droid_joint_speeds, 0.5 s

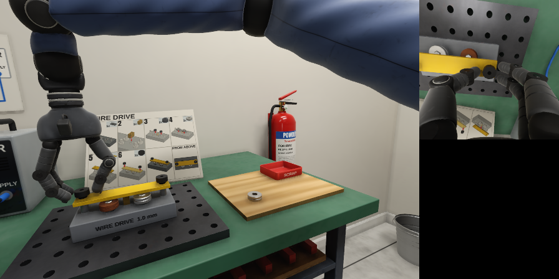R joints -38 133 40 94 -81 32 93, 755 -491 98, 0 0 -100, 85 53 0, 36, tips 0 -30 177, 15 28 178, -15 29 178. Torso joints 479. Base. Camera 408 -115 266, 14 -97 -18, -99 -13 -6

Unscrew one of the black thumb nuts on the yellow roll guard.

[-0.02, -0.02, 0.05, 0.00, -0.04, -0.02, 0.85, 0.98, 0.000, 0.049, -0.018, 0.000, -0.037, -0.010, 0.000, -0.038, -0.012, 0.000, 0.000, 0.000, 0.000]
